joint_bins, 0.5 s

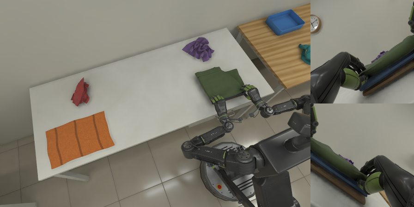R joints 48 52 -82 137 -36 -78 88, 465 -137 852, 79 5 -61, 60 8 80, 9, tips 16 38 122, 21 62 125, 4 64 125, -13 64 122, -29 65 110. L joints 50 42 -83 132 -35 -76 85, 476 69 853, 79 -15 -60, -59 12 -80, 8, tips 18 -40 122, 21 -64 126, 4 -63 125, -13 -62 122, -29 -63 109. Torso joints 276. Base. Camera 81 685 2066, 40 -15 -90, -39 -92 -2

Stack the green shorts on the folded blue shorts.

128 128 128 128 128 127 128 106 127 122 128 128 130 128 128 130 128 128 130 128 128 128 128 128 127 128 128 127 128 128 111 127 136 127 128 126 127 127 127 128 128 128 127 129 125 128 128 128 128 128
